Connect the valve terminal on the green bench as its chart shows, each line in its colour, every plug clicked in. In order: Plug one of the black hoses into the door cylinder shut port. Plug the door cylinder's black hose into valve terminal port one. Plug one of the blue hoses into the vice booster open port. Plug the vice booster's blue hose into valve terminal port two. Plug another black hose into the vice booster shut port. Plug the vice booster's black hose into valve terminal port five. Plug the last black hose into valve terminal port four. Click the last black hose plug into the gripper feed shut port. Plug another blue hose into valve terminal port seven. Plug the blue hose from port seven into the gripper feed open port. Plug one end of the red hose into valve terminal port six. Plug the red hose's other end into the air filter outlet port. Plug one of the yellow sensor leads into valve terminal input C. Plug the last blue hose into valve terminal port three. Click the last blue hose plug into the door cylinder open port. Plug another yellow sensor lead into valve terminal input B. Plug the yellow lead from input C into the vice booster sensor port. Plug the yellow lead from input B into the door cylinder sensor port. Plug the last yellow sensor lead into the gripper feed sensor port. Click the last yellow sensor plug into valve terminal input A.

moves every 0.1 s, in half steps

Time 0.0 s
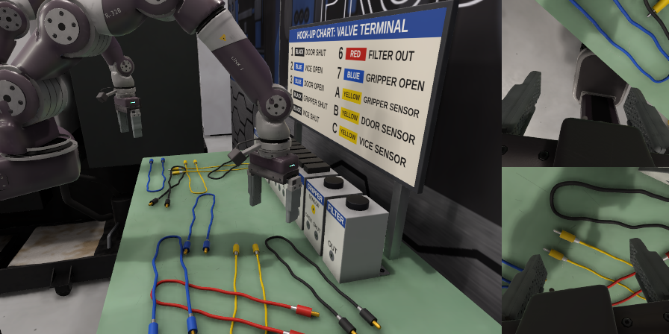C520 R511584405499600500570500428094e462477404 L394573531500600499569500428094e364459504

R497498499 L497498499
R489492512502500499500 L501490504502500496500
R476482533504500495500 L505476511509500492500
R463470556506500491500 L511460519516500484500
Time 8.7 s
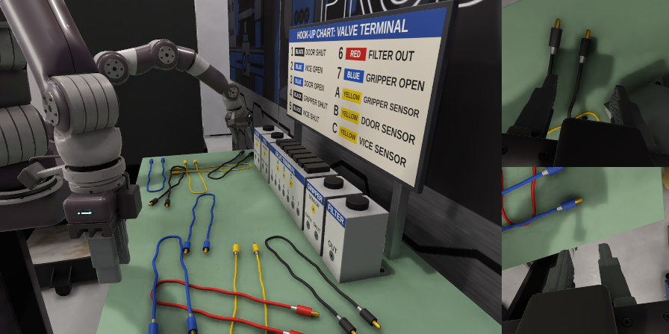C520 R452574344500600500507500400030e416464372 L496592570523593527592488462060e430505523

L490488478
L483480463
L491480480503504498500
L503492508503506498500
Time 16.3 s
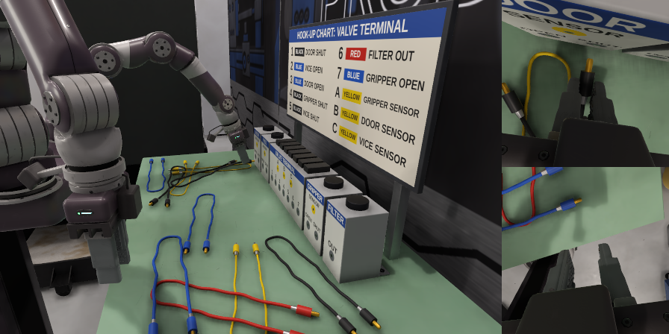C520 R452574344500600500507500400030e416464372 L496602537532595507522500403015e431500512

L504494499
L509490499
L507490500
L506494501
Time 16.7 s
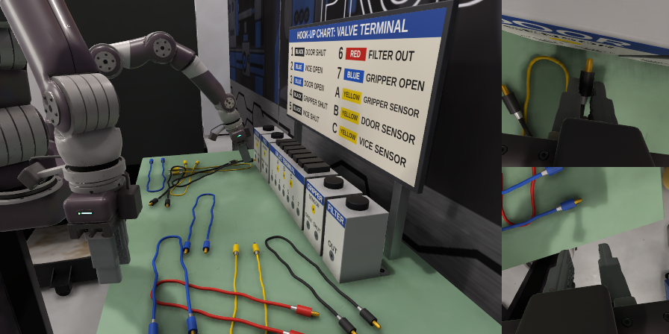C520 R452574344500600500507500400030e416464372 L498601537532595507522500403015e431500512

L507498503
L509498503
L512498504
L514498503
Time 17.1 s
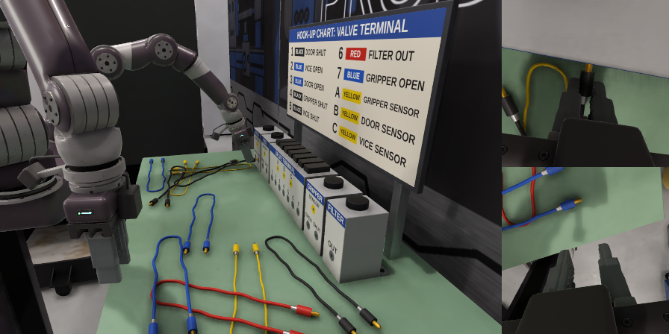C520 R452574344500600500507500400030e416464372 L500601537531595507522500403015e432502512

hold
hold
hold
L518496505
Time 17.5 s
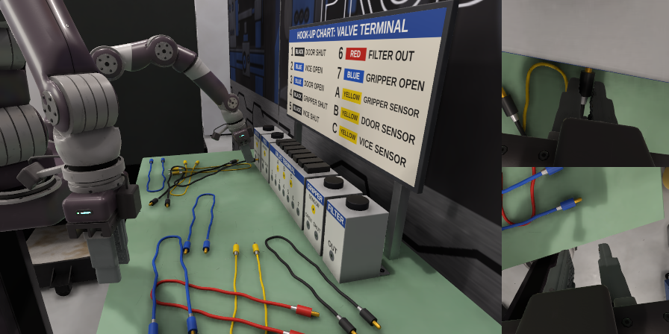C520 R452574344500600500507500400030e416464372 L500602537530595507522500403015e433503512

L525498505
L529496507
L528494505
hold
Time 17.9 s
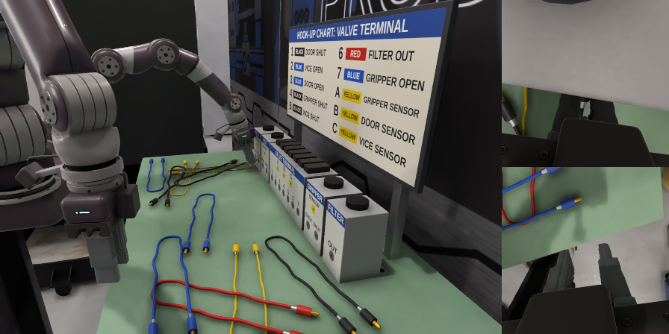C520 R451574344500600500507500400030e416464372 L501603537529596506523500403015e434505513

hold
hold
L511490502
L501490502502500492515
L498490501503500493512
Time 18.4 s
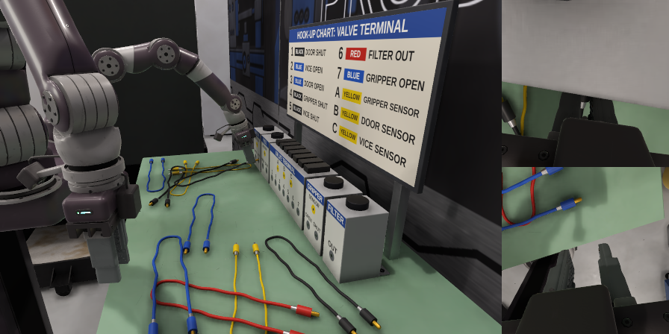C520 R452574344500600500507500400030e416464372 L502602537531595507522500403026e434504512

hold
hold
hold
hold
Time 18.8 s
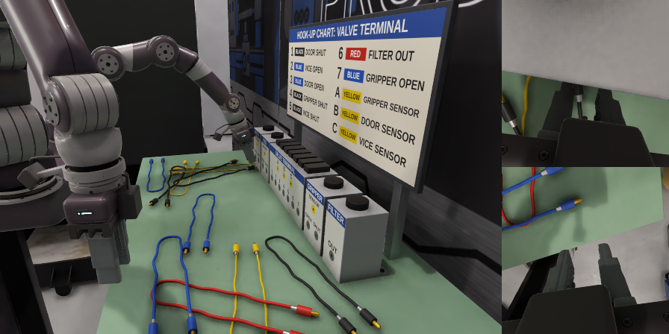C520 R452574344500600500507500400030e416464372 L502602537532594508522500403027e433503512

hold
hold
L491498497501492497492
L483498492499484496500
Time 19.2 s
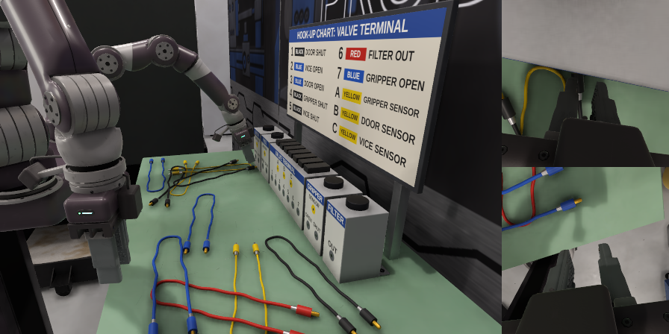C520 R452574344500600500507500400030e416464372 L501602537533594509526500404019e433502512

L474498491501476494500
L471504488503470493500
L477520491503472491500
L487536495505480489500
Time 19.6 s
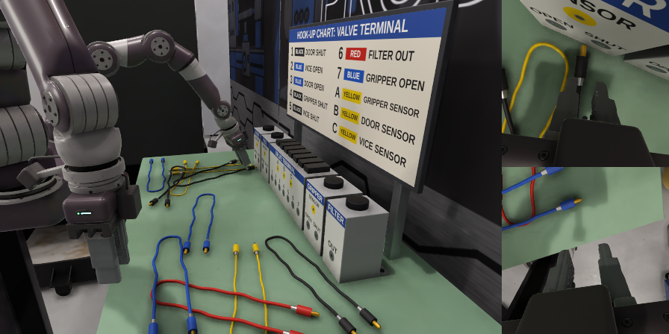C520 R452574344500600500507500400030e416464372 L496605535535592518544500410019e431499509

L493536497502490492500
L498524497501498494500
L497514499501500497500
L498506501
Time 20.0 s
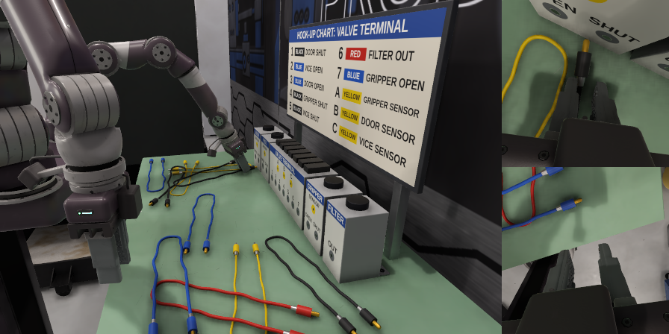C520 R452574344500600500507500400030e416464372 L496610535538590520547500412019e432503508

L499502503
L502500503500500500503
L507500507
L512498511500500500503
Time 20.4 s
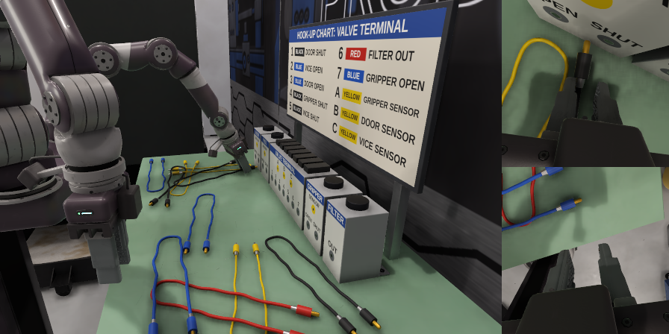C520 R452574344500600500507500400030e416464372 L496610536537591520547500412022e433504509

L516496513
L522496514
L524498515
L528498513
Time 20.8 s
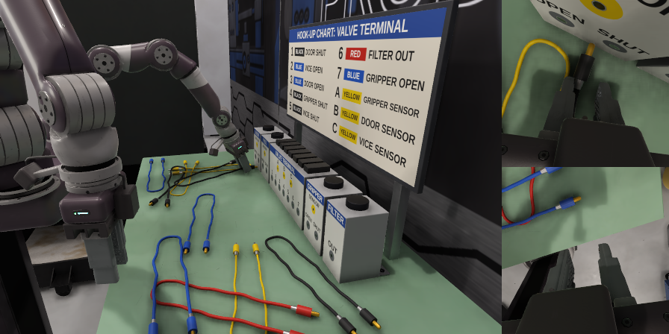C520 R451574344500600500507500400030e416464372 L496611537535592519547500412025e434506510

hold
hold
hold
L526500514503508493500
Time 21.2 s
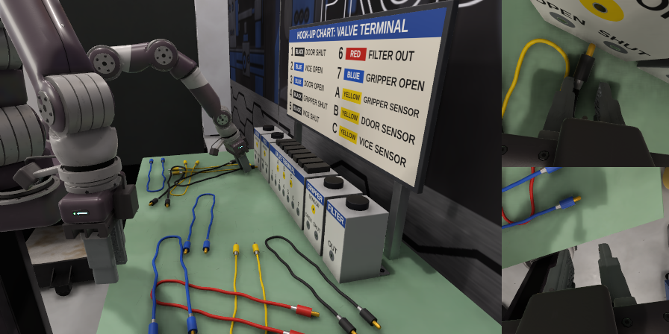C520 R451574344500600500507500400030e416464372 L496611537534592519547500412026e434506510

L527500518502514496500
L526500524500518500500
L525502527500522500500
L527502525502522499500
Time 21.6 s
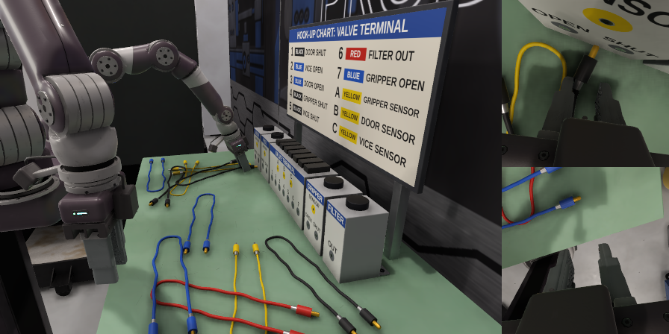C520 R451574344500600501507500400030e416464372 L496611539533594513538500408027e434506513

L528502520502516496500
L510510508500510500500
hold
hold
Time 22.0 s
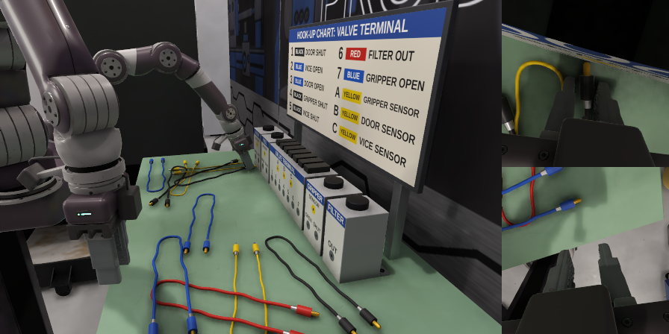C520 R452574344500600500507500400030e416464372 L500610541534593512531501405024e434507515

hold
L500506500499500498500
hold
L498508501
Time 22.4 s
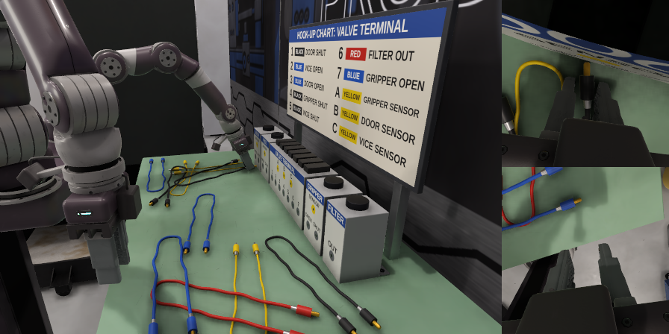C520 R452574344500600500507500400030e416464372 L500610541535593512531500405024e434507515

hold
hold
hold
hold
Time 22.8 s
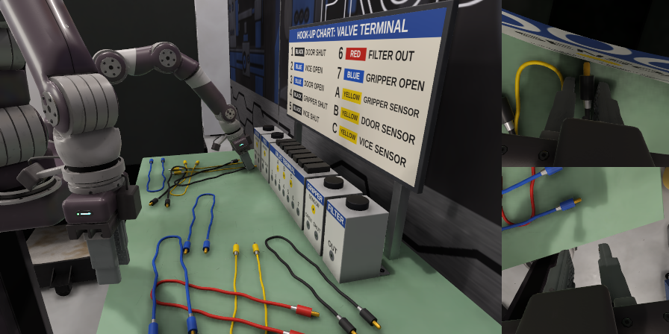C520 R452574344500600500507500400030e416464372 L500610541535593512531501405024e434507515

L493502497501478497500
L491498494500458493500
L492498491500468493500
L493498493501486497476
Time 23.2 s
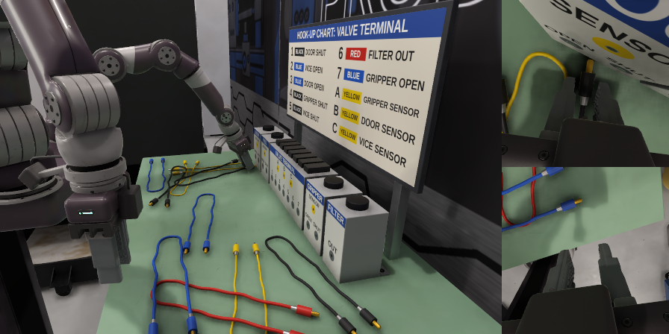C520 R452574344500600500507500400030e416464372 L499610541535592520549500413024e434506512

hold
hold
hold
L498494501
L498476501
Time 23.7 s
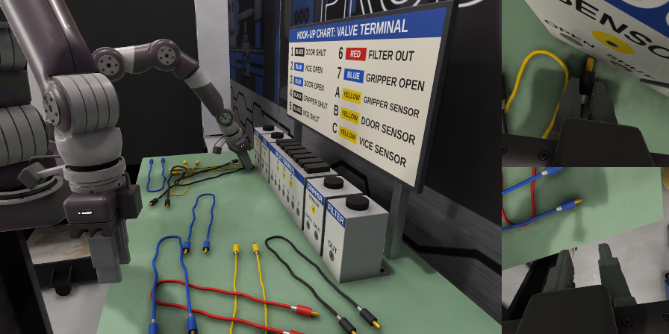C520 R452574344500600500507500400030e416464372 L498610541534592520550500413015e434505511

L497450499500502500500
L494424499500504500500
L491410497498508501500
L476420485499524503500
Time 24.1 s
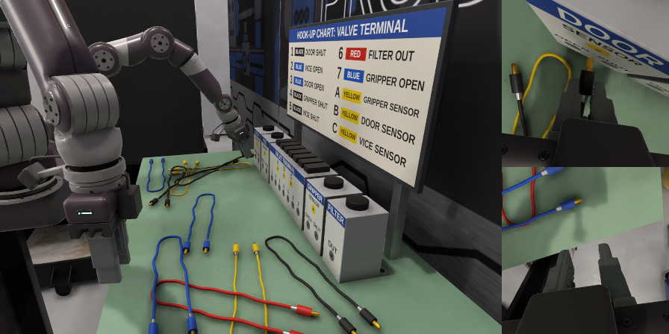C520 R452574344500600500507500400030e416464372 L498596540535592519547500412015e430495510

L463450474499540503500
L478510478499538503500
L501560490498526501500
L516570499498514501500
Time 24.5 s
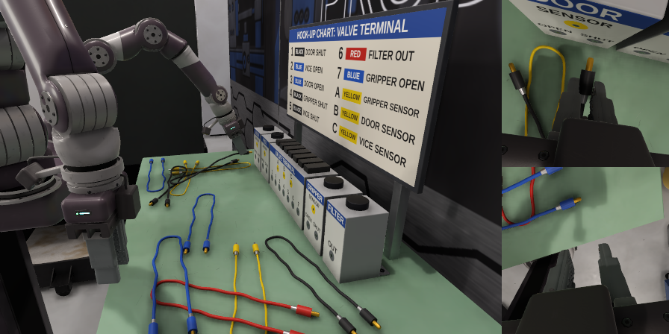C520 R452574344500600500507500400030e416464372 L494595536538592510524500403015e428493511

L519550504
L511522502
hold
hold
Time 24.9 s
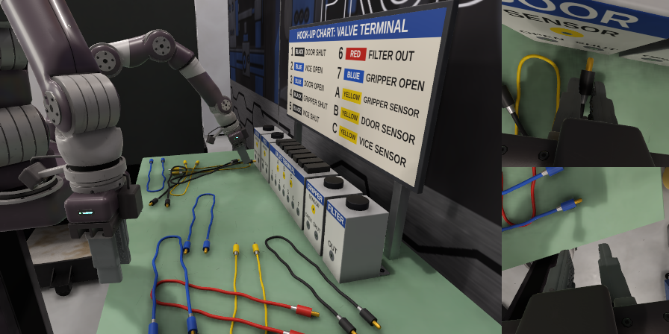C520 R452574344500600500507500400030e416464372 L497602536538592508522500402015e430499512

hold
L507498503
L514496503
L514496503
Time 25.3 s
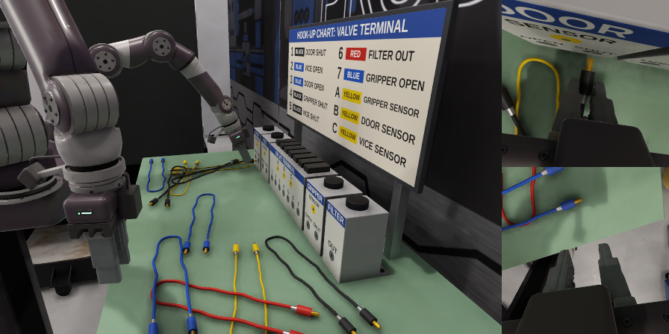C520 R452574344500600500507500400030e416464372 L498602537538592508522500403015e431499512

L512496504
L513496505
L512498504
L509498503
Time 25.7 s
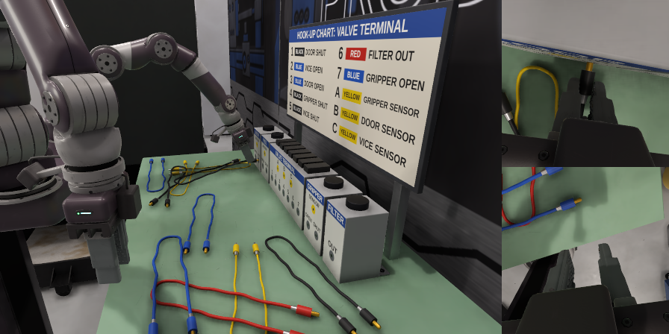C520 R452574344500600500507500400030e416464372 L501602537537593508522500402015e432501512

hold
hold
hold
L512500504
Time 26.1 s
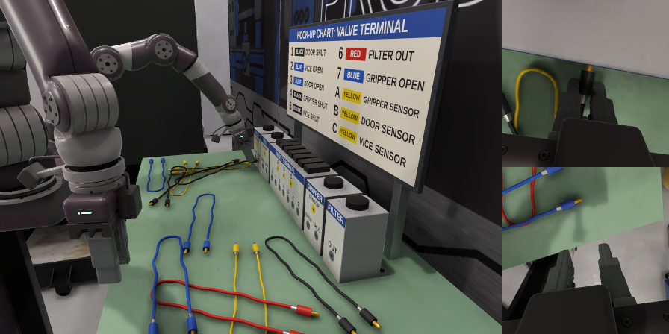C520 R452574344500600500507500400030e416464372 L502602537537593508522500402015e433502512

L521502505
L522500507
L523498509
hold
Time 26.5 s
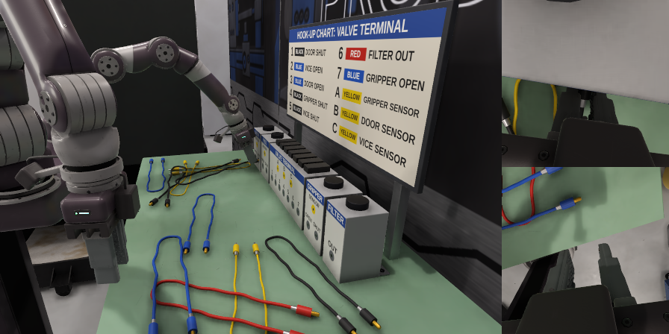C520 R451574344500600500507500400030e416464372 L503602537536593507522499402015e434504513

hold
L516496506
hold
hold
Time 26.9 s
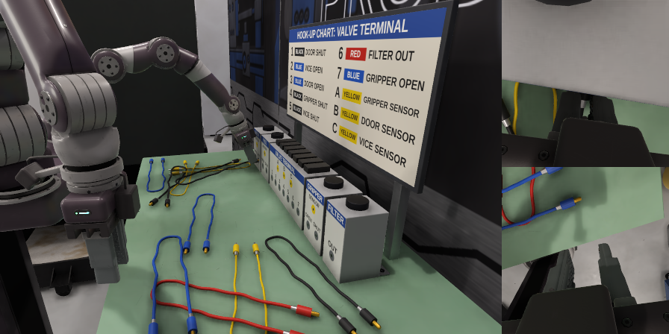C520 R451574344500600500507500400030e416464372 L503602537535593508522500402015e434504513

L508496504503500493500
L497496502
L494496502
L498498501501500497514
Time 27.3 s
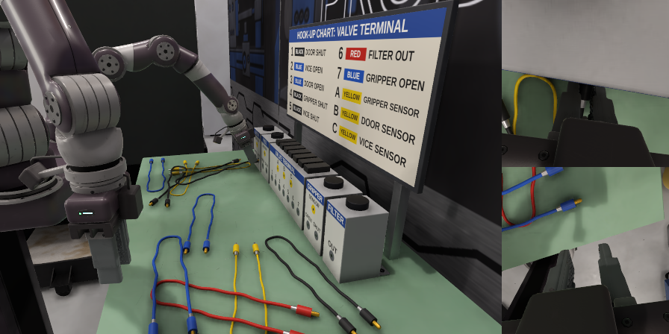C520 R452574344500600500507500400030e416464372 L503602538538592508522500402015e433502512

L498498501500500500512
hold
hold
hold
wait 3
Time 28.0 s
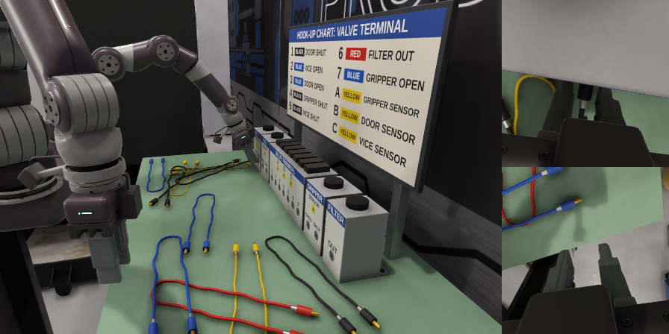C520 R452574344500600500507500400030e416464372 L503602538538592509522500402027e433503513

hold
hold
L494502499501500494500
L490506499502500492500
L490504499503500493500
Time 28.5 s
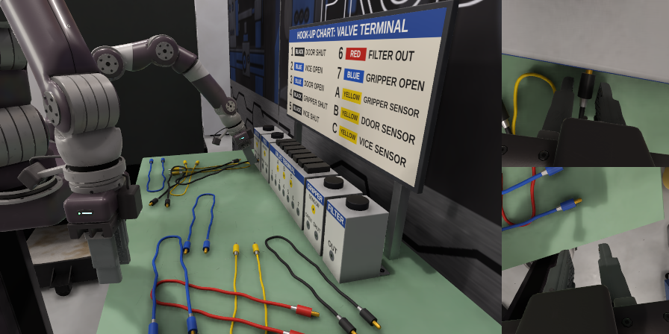C520 R452574344500600500507500400030e416464372 L502603538540591509522500402027e432502513

hold
hold
hold
L498498501499500498473
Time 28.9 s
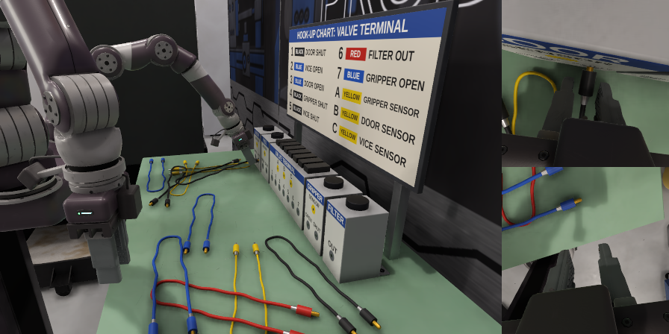C520 R452574344500600500507500400030e416464372 L502603538542590510522501402027e432502512

hold
L498498501500500500500
hold
hold
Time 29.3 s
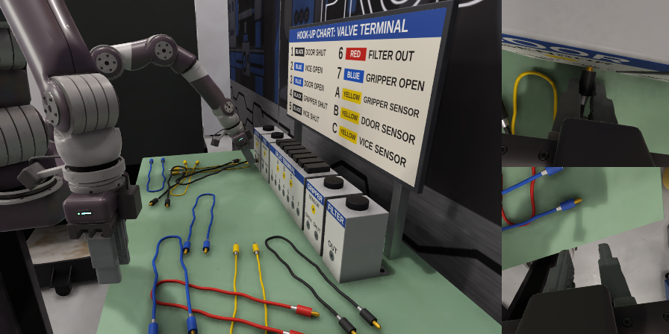C520 R452574344500600500507500400030e416464372 L502603537542590510522500402015e432502513

hold
L501496502498500504500
L504496502497500507500
L509496503499498506500
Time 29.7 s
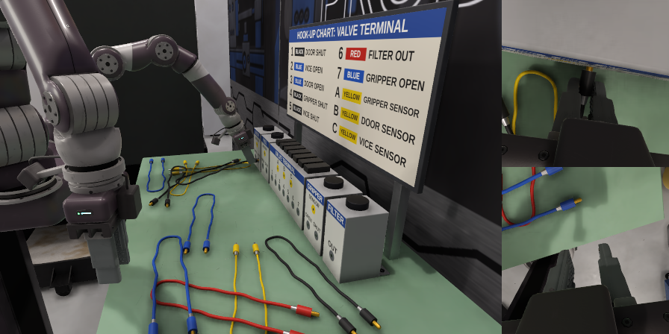C520 R452574344500600500507500400030e416464372 L502603537539592508522500402015e433502513

L518498505
L522498507
L520498508
L517498508
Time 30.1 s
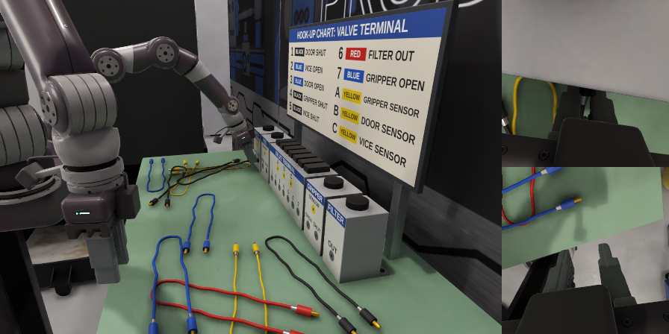C520 R451574344500600500507500400030e416464372 L503603537536593508522500402015e434504513

hold
hold
hold
L520498508
L523498509
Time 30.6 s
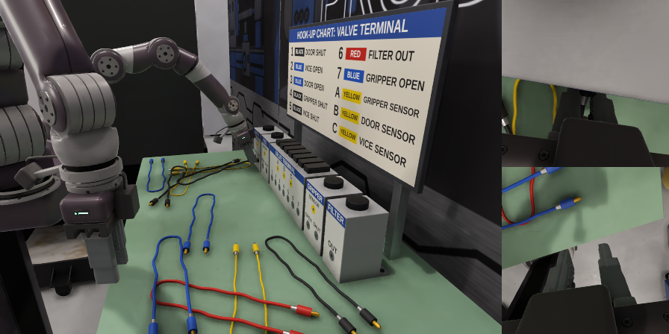C520 R451574344500600500507500400030e416464372 L503603537536593508522500402015e434504513

hold
L523498509503500493500
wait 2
L508498504
L494498502
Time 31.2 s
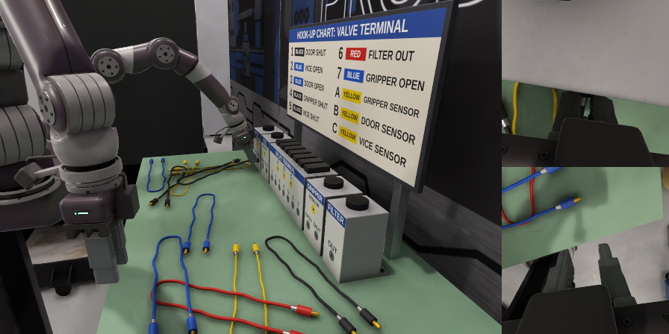C520 R451574344500600500507500400030e416464372 L503603538536593508522500402015e434504513

hold
L497496502502500499514
L498496501500500500512
hold
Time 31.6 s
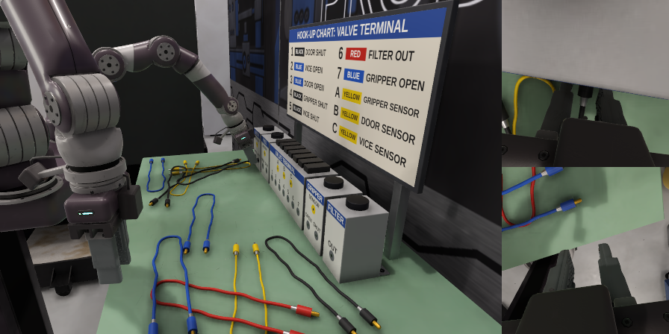C520 R452574344500600500507500400030e416464372 L503603538538592509522500402028e433503513

hold
hold
hold
L486478497500498500503
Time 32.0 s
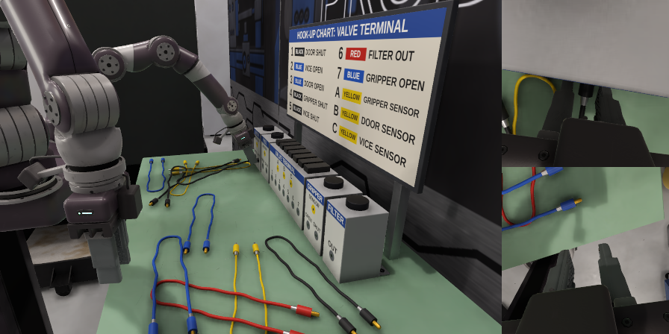C520 R452574344500600500507500400030e416464372 L503603538538592509522500402028e433503513

L471456496498496501500
L450436500496486512500
L435432510492474524500
L427446527490460528500
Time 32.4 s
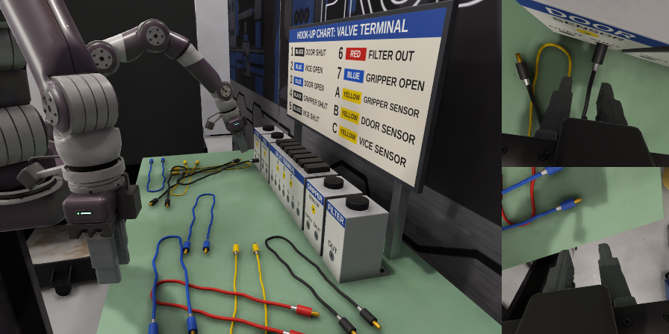C520 R452574344500600500507500400030e416464372 L492590539527596510535499406030e428492511

L427472542490448524530
L433498550499442506500
Re500502500 L441516549513444487500e478476507
L455520537519458478500
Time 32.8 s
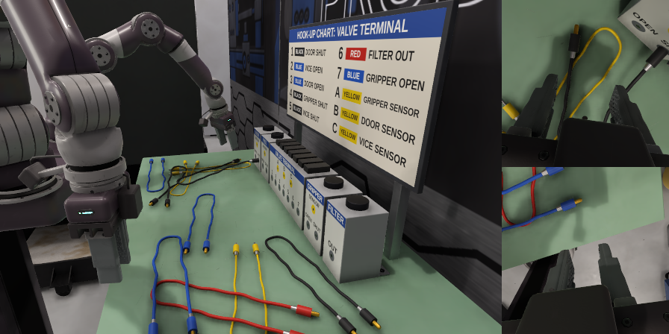C520 R452574344500600500507500400030e416464372 L479590549522595521568501427060e423487513

L473516521517474479500
L487510506509488489500
L496502501
hold
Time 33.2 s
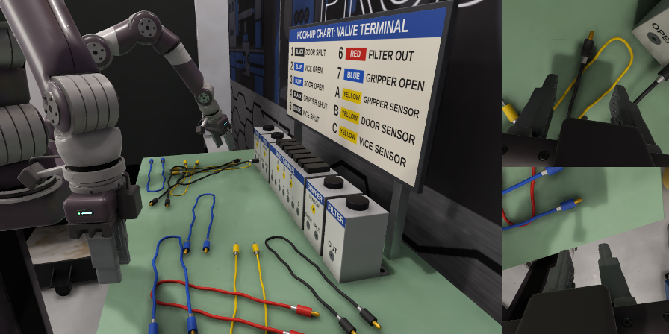C520 R452574344500600500507500400030e416464372 L477592551526592529574500433060e421486513

hold
L506508513500502500462
L518520527502506499500
L529532543502510499500
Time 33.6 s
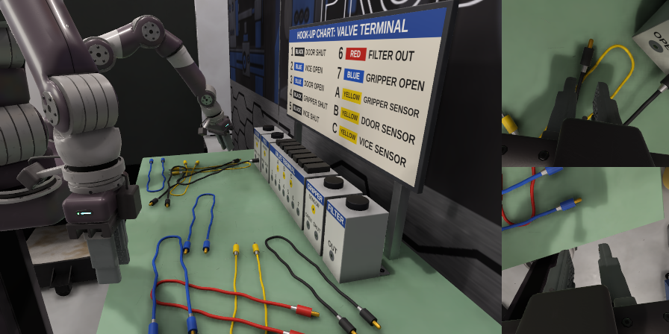C520 R452574344500600500507500400030e416464372 L480595554527592528572500431022e423489515

L535542551502510499500
L531554546502510499500
L523558535
L512546518502504496500
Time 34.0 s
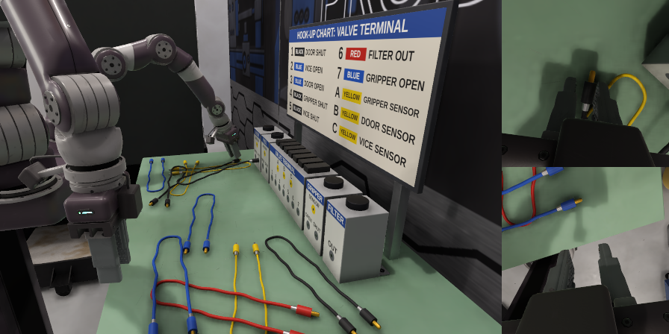C520 R452574344500600500507500400030e415464372 L486607563529592527568500427022e428501522

L504526507
L497518502
L499514503500500500510
L502504499
